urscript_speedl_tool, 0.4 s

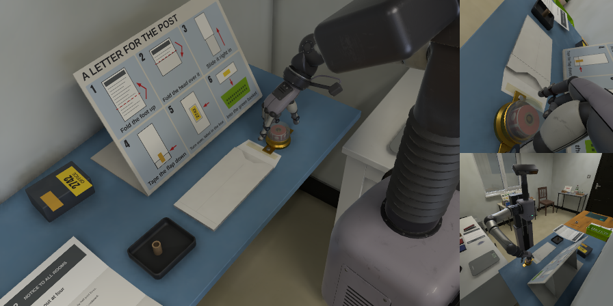R 83 808 861, 0 100 0, -86 0 -51, 61, tips 12 -11 103, 13 89 104, 5 36 62, -8 34 56. Base. Camera 846, -3 72 70, 100 4 0

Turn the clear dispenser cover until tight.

speedl(in_tool([0.009, 0.002, -0.101, 0.00, 0.00, -0.19]), a=5)
rq_move(61)
set_thumb([0.000, 0.000, 0.000])
set_index([0.000, 0.000, 0.000])
set_middle([0.000, 0.000, 0.000])
set_ring([0.000, 0.000, 0.000])
set_base([0.000, 0.000, 0.000])
